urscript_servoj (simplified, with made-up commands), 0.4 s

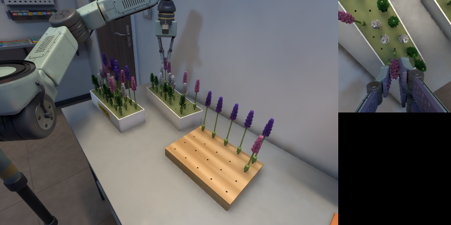R joints -59 110 75 79 72 107 104, 748 153 236, 0 0 -100, -78 63 0, 13. Torso joints 613. Base. Camera 297 -447 461, 51 64 -56, 79 -61 2
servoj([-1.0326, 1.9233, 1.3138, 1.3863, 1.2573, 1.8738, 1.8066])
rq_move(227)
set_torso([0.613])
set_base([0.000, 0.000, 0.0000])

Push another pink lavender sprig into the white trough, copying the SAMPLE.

servoj([-1.0415, 1.9083, 1.3233, 1.4103, 1.2644, 1.8555, 1.7985])
rq_move(233)
